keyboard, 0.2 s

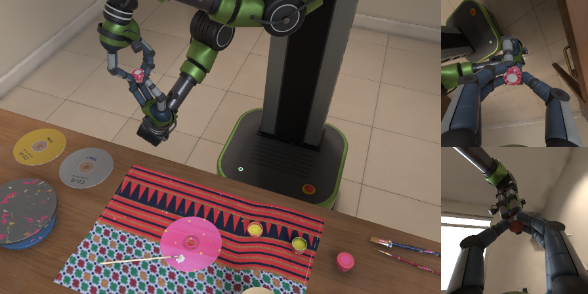R -187 611 794, -21 -98 -2, -75 14 64, 13, tips 0 -16 143, 12 11 145, -12 18 147. L -197 586 788, 18 98 8, -80 19 -56, 23, tips 0 19 144, 12 -20 146, -12 -23 146. Camera 702, 1 73 68, 100 -1 0

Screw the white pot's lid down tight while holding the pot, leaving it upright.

R> x13 thumb 0 1 -1 index 0 2 1 L> x15
